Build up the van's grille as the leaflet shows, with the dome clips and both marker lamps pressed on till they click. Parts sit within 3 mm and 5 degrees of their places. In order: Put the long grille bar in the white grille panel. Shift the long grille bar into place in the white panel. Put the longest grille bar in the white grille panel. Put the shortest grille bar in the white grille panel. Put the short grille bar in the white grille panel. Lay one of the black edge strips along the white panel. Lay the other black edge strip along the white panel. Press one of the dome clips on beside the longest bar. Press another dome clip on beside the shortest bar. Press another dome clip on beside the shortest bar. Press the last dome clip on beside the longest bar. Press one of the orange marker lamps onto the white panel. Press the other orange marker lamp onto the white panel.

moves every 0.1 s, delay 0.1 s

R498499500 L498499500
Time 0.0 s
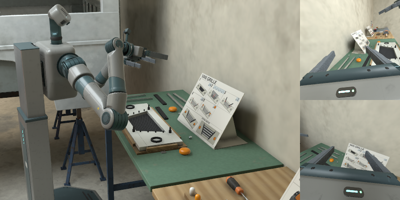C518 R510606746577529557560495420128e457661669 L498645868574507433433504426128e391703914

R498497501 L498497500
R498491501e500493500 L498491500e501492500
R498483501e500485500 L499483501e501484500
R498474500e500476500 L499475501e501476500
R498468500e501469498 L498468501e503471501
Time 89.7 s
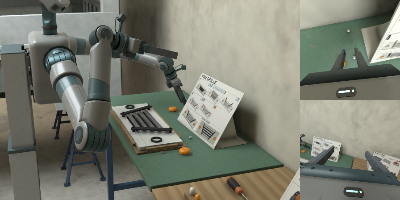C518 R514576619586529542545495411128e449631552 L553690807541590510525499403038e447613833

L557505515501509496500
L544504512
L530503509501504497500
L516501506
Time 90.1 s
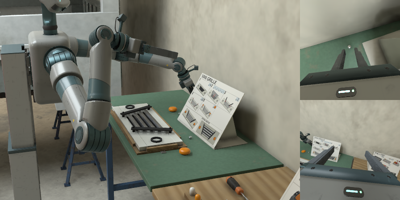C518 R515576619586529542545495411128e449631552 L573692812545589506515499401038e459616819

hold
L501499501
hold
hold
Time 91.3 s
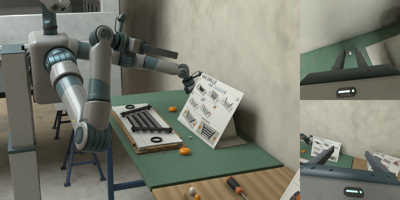C518 R515576618586529542545495411128e449631552 L579702813546588505512500401038e464622808

hold
L498500500
L498499500500500500469
hold
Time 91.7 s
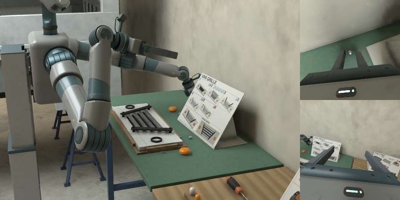C518 R514576619586529542545495411128e449631552 L579705813547588505512500401037e465624806

hold
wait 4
L497498500
hold
hold
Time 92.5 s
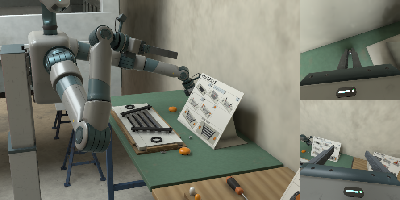C518 R514576619586529542545495411128e449631552 L579705813546588505512500401015e465624805

L497498500
hold
hold
hold
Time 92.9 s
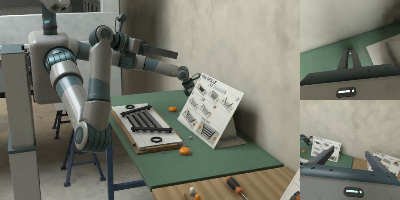C518 R514576619586529542545495411128e449631552 L579705813546588505512500401015e465624806

L498491500
L497482500
L495467500
L490457500500499500500
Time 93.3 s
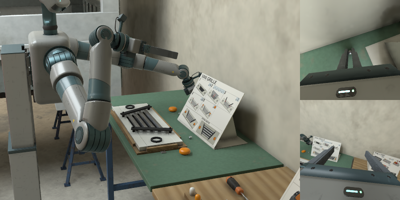C518 R515576619586529542545495411128e449631552 L579702813547588506512500401015e464622808

L479452499500498500500
L468453497500497500500
L454460495499497500500
L444469493499497501500
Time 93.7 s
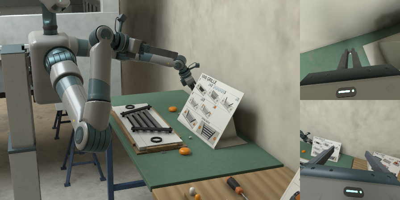C518 R514576619586529542545495411128e449631552 L572687813547588508515501401015e459614820

L435477493499496501500
L431485492499496501500
L428492491499496501500e458492538
L427496491499496501500
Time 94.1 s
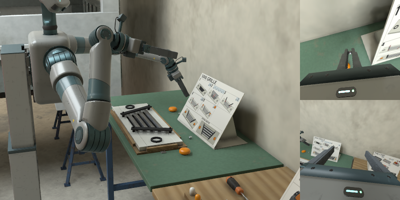C518 R514576619586529542545495411128e449631552 L552679810547588509519500402015e445609837

L427499491499496501500
L427501492499496501500
L428502491500496501500
L429503492500496501500e462501521
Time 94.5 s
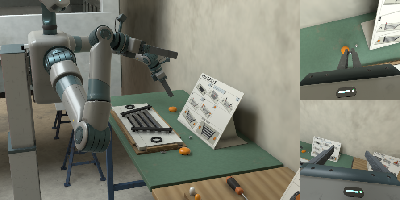C518 R514576619586529542545495411128e449631552 L528679808547588511524500403015e430608849

L434504492500496501500e467499517
L440506493
L450511494499497501500
L460517495
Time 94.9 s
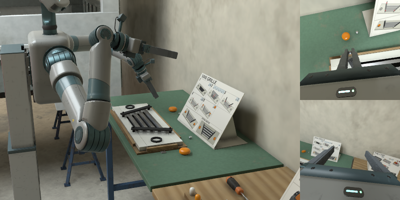C518 R514576619586529542545495411128e449631552 L507680805546588513527500404015e418608855

L475520497
L487520499500499501500
L495514500
hold
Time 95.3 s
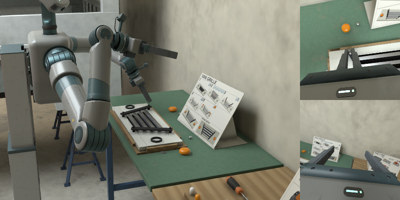C518 R514576619586529542545495411128e449631552 L499686804545588514529500404015e412611857

hold
hold
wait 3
L500500500
hold
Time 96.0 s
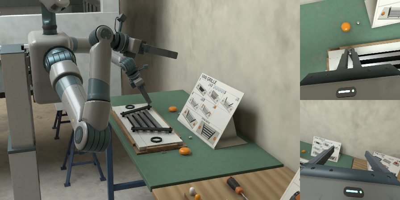C518 R514576619586529542545495411128e449631552 L499687804545588514529500404015e412613857

hold
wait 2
L499501500
L499503500
L499504501
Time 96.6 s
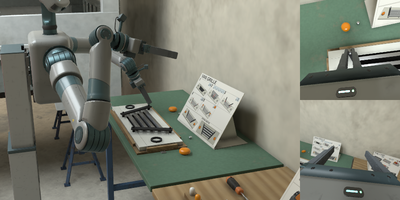C518 R514576619586529542545495411128e449631552 L499688804545588514529500404015e412613857

L499504501
L500503500
hold
L499500500
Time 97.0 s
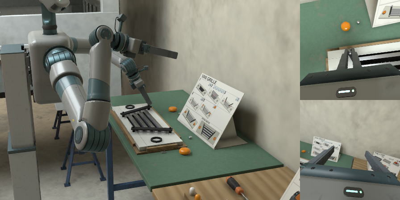C518 R514576619586529542545495411128e449631552 L499689804545588514529500404015e412614856

L498500501
hold
L498500500
L499500499
hold
